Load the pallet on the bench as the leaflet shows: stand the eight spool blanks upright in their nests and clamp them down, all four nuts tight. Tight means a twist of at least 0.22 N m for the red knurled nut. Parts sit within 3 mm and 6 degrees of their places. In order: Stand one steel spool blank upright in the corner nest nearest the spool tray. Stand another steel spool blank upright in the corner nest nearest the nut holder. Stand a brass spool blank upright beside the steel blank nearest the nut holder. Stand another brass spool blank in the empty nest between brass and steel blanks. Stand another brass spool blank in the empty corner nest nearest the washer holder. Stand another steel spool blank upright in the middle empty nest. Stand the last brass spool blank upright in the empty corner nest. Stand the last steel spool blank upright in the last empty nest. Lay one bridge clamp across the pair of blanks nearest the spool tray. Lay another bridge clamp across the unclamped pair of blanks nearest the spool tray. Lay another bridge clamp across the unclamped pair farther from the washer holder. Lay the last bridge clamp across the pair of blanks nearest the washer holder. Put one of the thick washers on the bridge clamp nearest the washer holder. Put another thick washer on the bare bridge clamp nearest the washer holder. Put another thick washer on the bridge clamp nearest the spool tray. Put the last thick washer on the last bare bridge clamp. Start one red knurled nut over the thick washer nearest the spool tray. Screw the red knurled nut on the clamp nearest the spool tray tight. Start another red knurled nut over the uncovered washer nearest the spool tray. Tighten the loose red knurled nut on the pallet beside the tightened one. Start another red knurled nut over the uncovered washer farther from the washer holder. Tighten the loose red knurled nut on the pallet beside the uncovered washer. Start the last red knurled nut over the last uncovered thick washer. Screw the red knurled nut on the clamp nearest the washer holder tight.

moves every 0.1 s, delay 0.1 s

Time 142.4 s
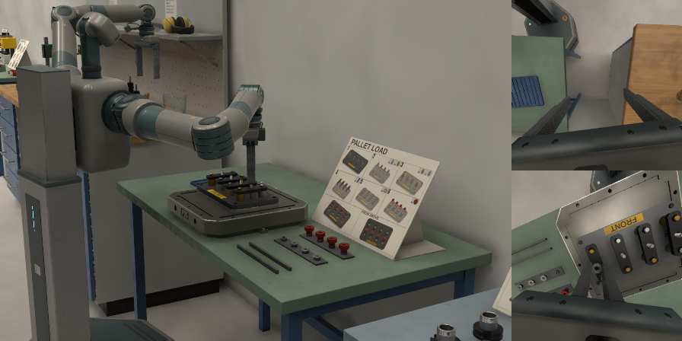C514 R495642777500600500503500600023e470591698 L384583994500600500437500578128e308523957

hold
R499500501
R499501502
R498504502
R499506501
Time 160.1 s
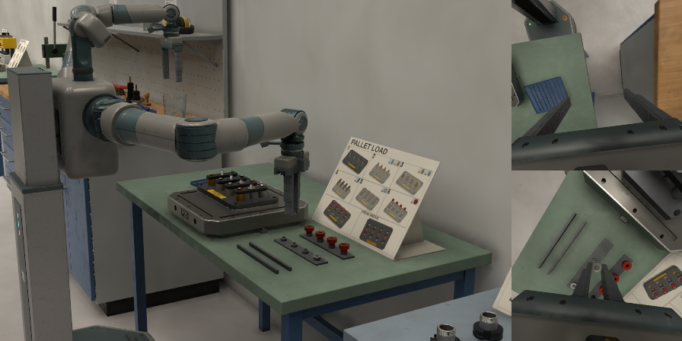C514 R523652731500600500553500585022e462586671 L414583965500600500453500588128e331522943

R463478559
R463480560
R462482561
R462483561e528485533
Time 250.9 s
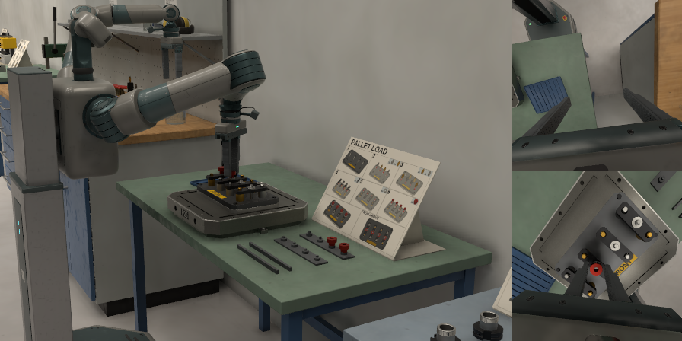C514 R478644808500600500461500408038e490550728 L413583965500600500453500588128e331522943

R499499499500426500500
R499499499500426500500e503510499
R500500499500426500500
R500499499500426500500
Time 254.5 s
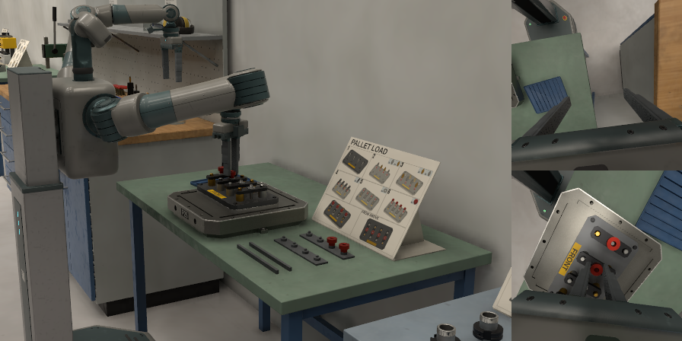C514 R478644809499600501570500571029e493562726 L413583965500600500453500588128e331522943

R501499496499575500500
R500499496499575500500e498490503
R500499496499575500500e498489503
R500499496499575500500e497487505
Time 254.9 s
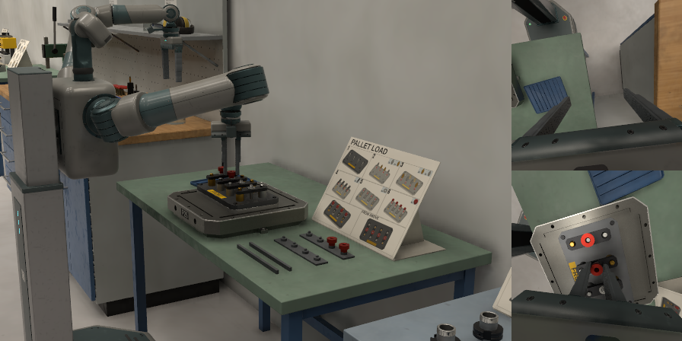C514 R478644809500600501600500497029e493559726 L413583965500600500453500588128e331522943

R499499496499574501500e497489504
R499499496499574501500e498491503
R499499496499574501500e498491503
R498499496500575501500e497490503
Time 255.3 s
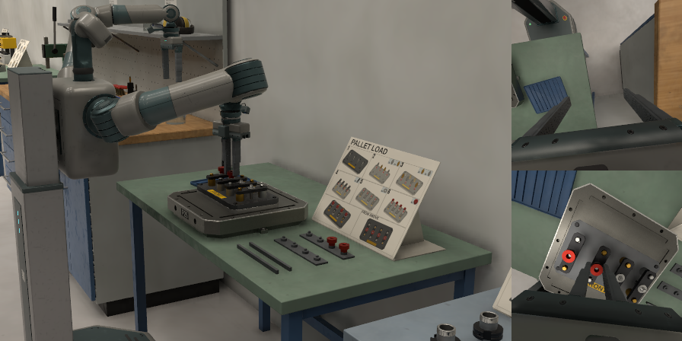C514 R479644809500600501566500425029e492555727 L413583965500600500453500588128e331522943

R498499497500575501500e497489503
R498499497500574501500
R499499497500574500500
R499499497499575500500e497489504
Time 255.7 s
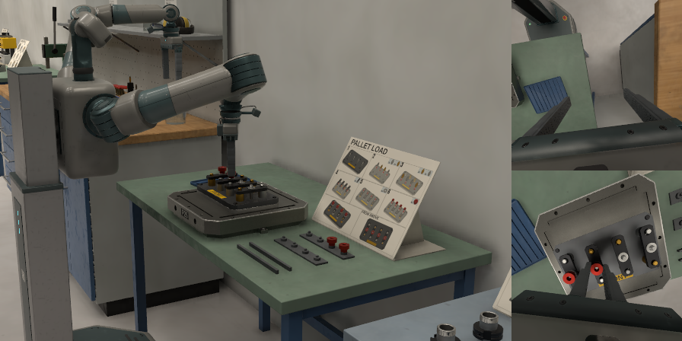C514 R478644809500600501490501400028e491552728 L413583965500600500453500588128e331522943

R499499497499575500500
R499499498500572501500e496487505
R499499498500554501500
hold
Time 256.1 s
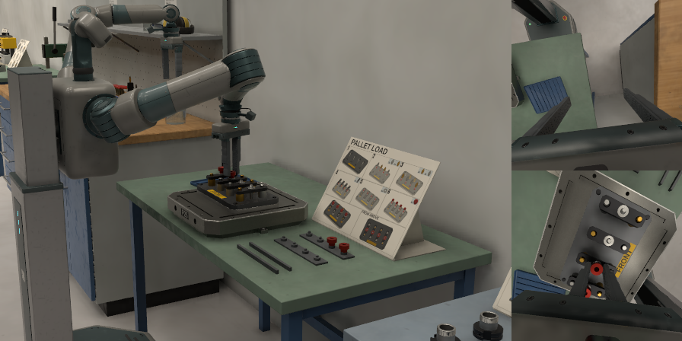C514 R478644809500600500422500437029e490549729 L413583965500600500453500588128e331522943

hold
hold
hold
hold
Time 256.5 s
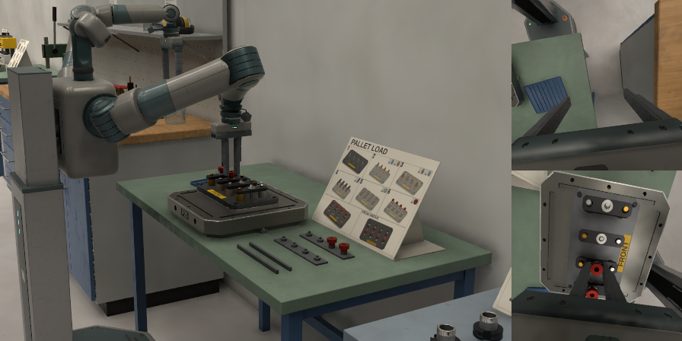C514 R478644808500600500413500451028e489547729 L413583965500600500453500588128e331522943

R499499498500502500510
hold
hold
hold
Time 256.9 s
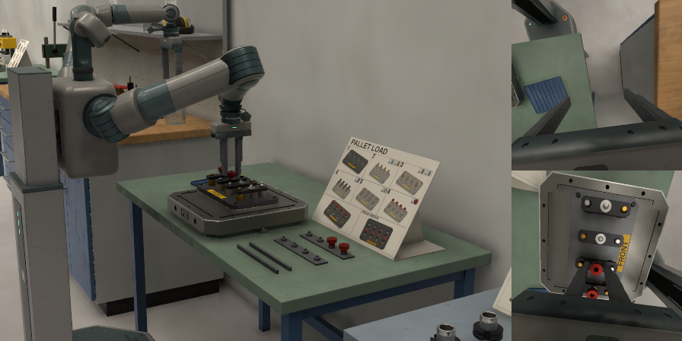C514 R478644808500600500412500453038e489547729 L413583965500600500453500588128e331522943

hold
hold
R501490498500497500500
R503481495500494500500
R510480487500488500500
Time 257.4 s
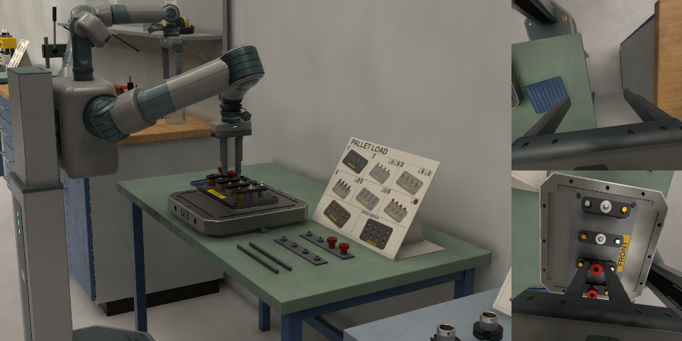C514 R479643808500600500412500452038e489547729 L413583965500600500453500588128e331522943

R517484480500482500500
R523491473500478500500
R525496470500476500500
R526500469500475500500
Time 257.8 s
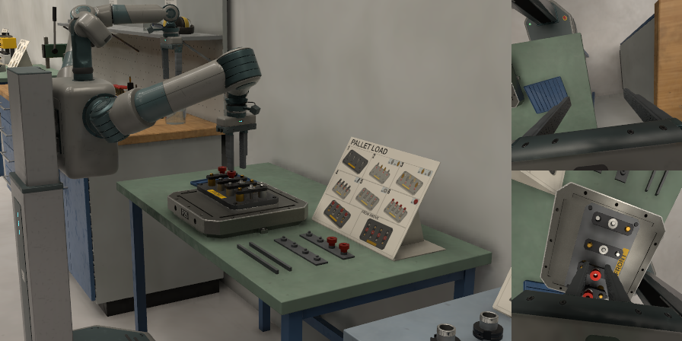C514 R484638802500600500423500436038e487548721 L413583965500600500453500588128e331522943

R527501469500474499500e493514470
R527502469500474499500
R527502469500474499500
R527503469500474499500
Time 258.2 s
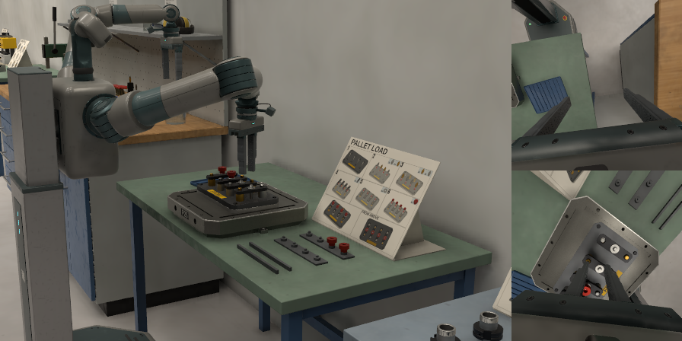C514 R492638792500600500445500417038e484553710 L413583965500600500453500588128e331522943

R526504469500474500503
R526505469499474500500
R527505470499474499500
R527505470500475499500
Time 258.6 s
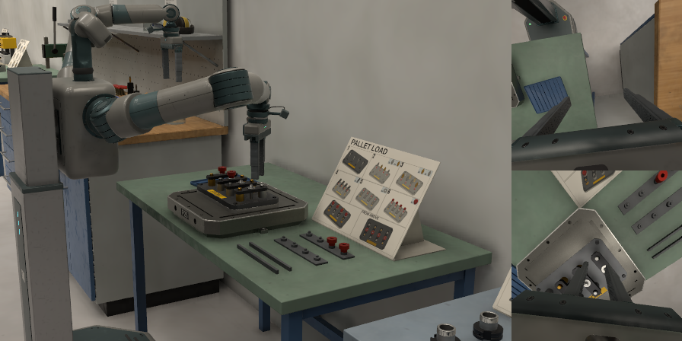C514 R501640782499600500471500404041e482559701 L413583965500600500453500588128e331522943

R526505470500475499500e492512481
R526506469500475500500
R526506469500474499500
R526507469500474499500
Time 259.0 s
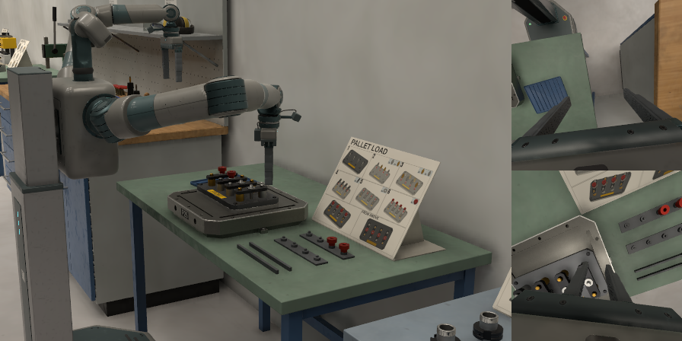C514 R510642772499600500499500400041e479563694 L413583965500600500453500588128e331522943

R526507469500474499500
R526507470499474500500
R526507470499474500500
R527507470500474499500e496506493
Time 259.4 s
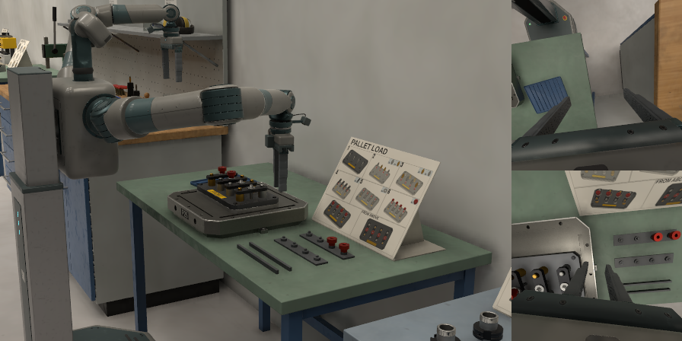C514 R518644762499600500528500404041e476568689 L413583965500600500453500588128e331522943

R526507470500474499503e496506493
R526507470500474499500
R526508470500474499500
R526508470500475499500
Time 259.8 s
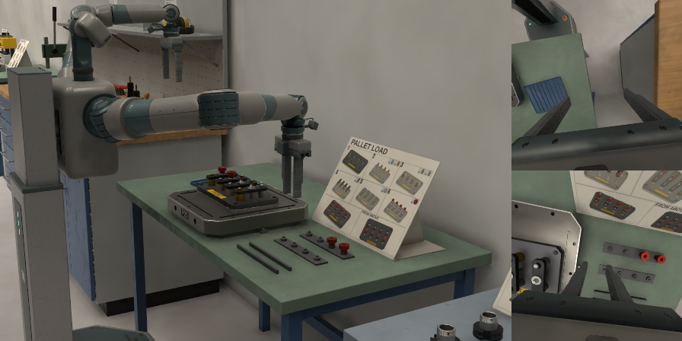C514 R527647753500600500554500416044e474570686 L413583965500600500453500588128e331522943

R526508471500475499500
R526509470500474500500
R525510470500474500500
R526510470500474499500
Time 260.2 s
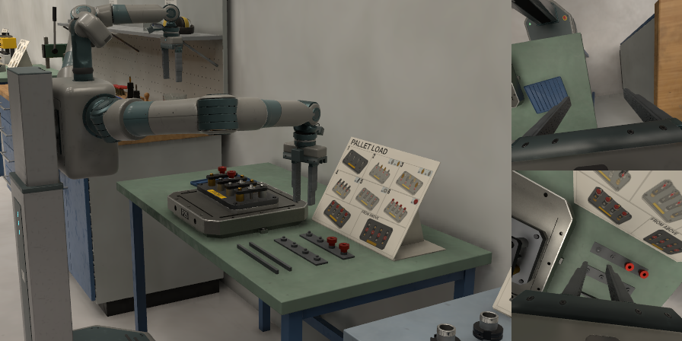C514 R535650743499600501576501435044e474573685 L414583965500600500453500588128e331522943

R525510471499474499500
R525510471499474499500e504501505
R525511471499474499500
R525512471500474499500
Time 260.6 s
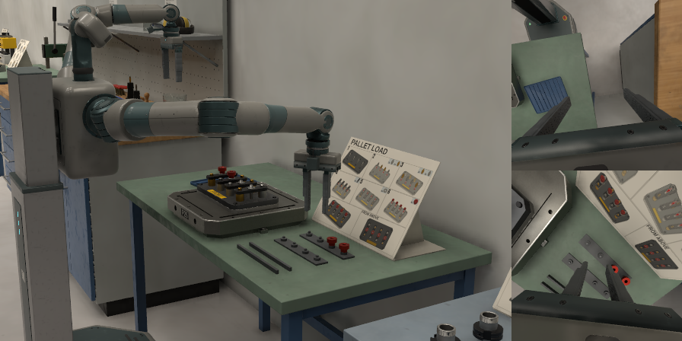C514 R543654734499600500591501460044e474575685 L414583965500600500453500588128e331522943

R524515472500475499500
R522520475500476499500
R518524479500478499500
R512521486500484499500
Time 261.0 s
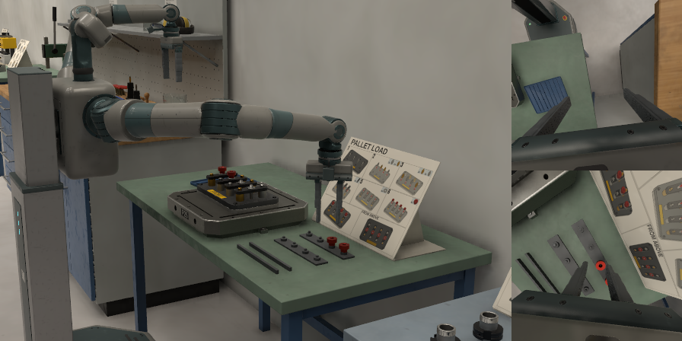C514 R551660725500600501599500486044e476577686 L414583965500600500453500588128e331522943

R506514493
hold
hold
hold
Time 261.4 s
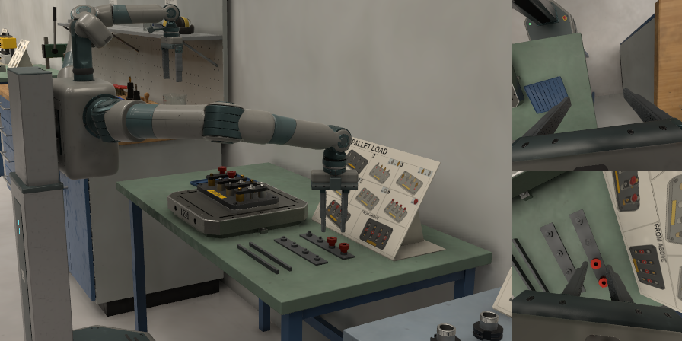C514 R554664722500600501600500497044e477579688 L414583965500600500453500588128e331522943

hold
hold
hold
R498498500
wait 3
R498506501
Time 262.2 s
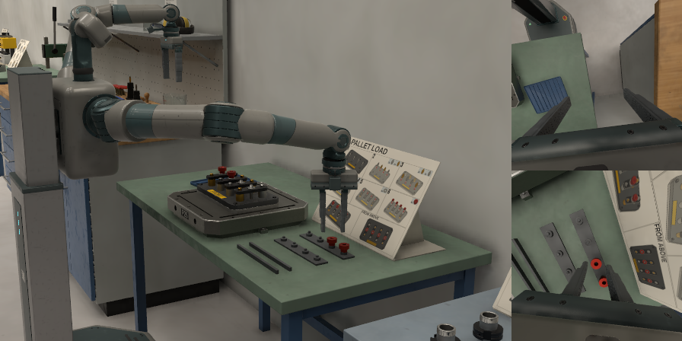C514 R553664722500600500600500497044e477579687 L414583965500600500453500588128e331522943

R498513501
R497517501
R498516501
R498515500
